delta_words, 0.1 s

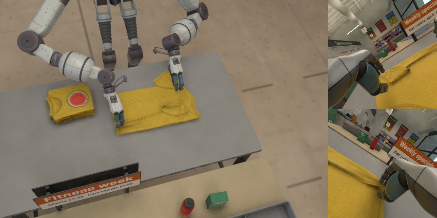R -116 1757 919, 10 94 -32, 26 -34 -90, 25, tips 22 35 153, 30 81 155, 6 81 154. L 196 1700 1126, 14 87 -48, -24 50 83, 38, tips 22 -29 153, 30 -88 154, 6 -87 154. Base. Camera 1795, 6 87 49, 100 -7 0

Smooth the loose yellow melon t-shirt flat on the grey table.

R left 2 up 4 away 12 tipaway 3 tipleft 1 close 1t500499500i499500500m500501500 L right 0 open 1t500501500i500500500m500500500 B500500500
